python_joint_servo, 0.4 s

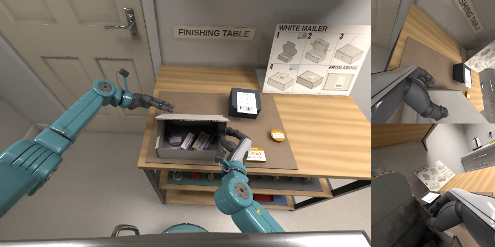R joints -10 12 -37 118 -64 -60 146, 428 -141 927, 87 35 -36, 38 -93 0, 2, tips 16 36 124, 22 54 126, 5 52 125. L joints 48 20 -40 55 95 -66 47, 542 54 925, -36 -92 -12, -66 16 73, 66, tips 15 -6 125, 22 -87 125, 4 -87 125. Torso joints 361. Base. Camera 123 -2 1407, 58 -1 -81, -2 -100 0
right.servo_j([-0.174, 0.215, -0.640, 2.067, -1.124, -1.053, 2.547])
right.gripper.move(0.002)
right.move_thumb(0.016, 0.036, 0.124)
right.move_index(0.022, 0.054, 0.126)
right.move_middle(0.005, 0.052, 0.125)
left.servo_j([0.839, 0.341, -0.699, 0.964, 1.666, -1.147, 0.819])
left.gripper.move(0.066)
left.move_thumb(0.015, -0.006, 0.125)
left.move_index(0.022, -0.087, 0.125)
left.move_middle(0.004, -0.087, 0.125)
torso.move(0.361)
base.move(0.000, 0.000, 0.000)

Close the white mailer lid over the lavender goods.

right.servo_j([-0.171, 0.219, -0.641, 2.063, -1.108, -1.048, 2.539])
right.gripper.move(0.000)
right.move_thumb(0.016, 0.043, 0.122)
right.move_index(0.020, 0.048, 0.124)
right.move_middle(0.004, 0.048, 0.123)
left.servo_j([0.795, 0.338, -0.704, 1.020, 1.640, -1.090, 0.829])
